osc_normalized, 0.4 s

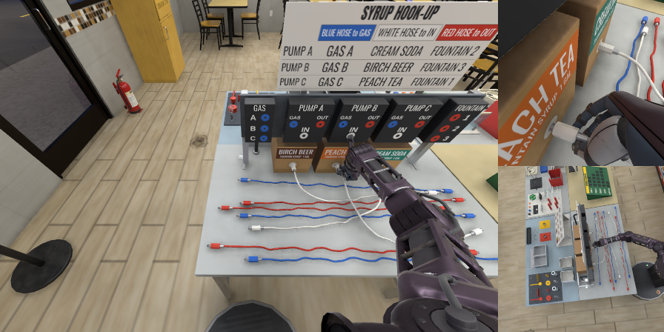R 565 -454 61, 48 31 -82, -14 -89 -43, 0, tips 9 36 102, 20 55 105, 3 41 103, -8 34 50, -18 33 45. Base. Head -9 49. Camera 125 -15 661, 66 -10 -75, -15 -99 0

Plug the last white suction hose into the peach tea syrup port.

[0.049, -0.004, 0.009, 0.000, 0.010, -0.007, 1.00, 0.003, 0.024, -0.018, -0.002, -0.015, -0.008, -0.003, -0.009, -0.006, 0.001, 0.005, -0.011, -0.002, 0.007, -0.010, -0.002, 0.000, -0.001, 0.000, 0.000]
